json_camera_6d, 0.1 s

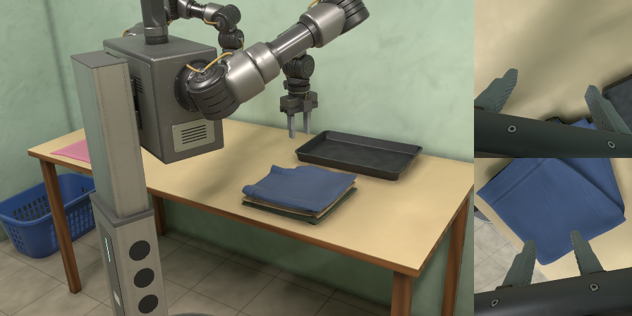R 193 -80 1593, 6 92 39, 85 -26 46, 46. L -7 -239 1939, 7 92 39, 99 -12 11, 90. Base. Camera 797, -6 -92 -39
{"right": {"position": [0.193, -0.080, 1.593], "rotation": [-0.525, -0.306, 0.794, 0.849, -0.258, 0.462], "gripper": 0.046}, "left": {"position": [-0.007, -0.239, 1.939], "rotation": [-0.152, -0.380, 0.913, 0.986, -0.119, 0.115], "gripper": 0.090}, "base": [0.000, 0.000, 0.000]}

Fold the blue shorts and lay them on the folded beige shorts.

{"right": {"position": [0.190, -0.080, 1.597], "rotation": [-0.540, -0.301, 0.786, 0.839, -0.263, 0.476], "gripper": 0.046}, "left": {"position": [-0.008, -0.239, 1.939], "rotation": [-0.152, -0.379, 0.913, 0.986, -0.119, 0.115], "gripper": 0.090}, "base": [0.000, 0.000, 0.000]}
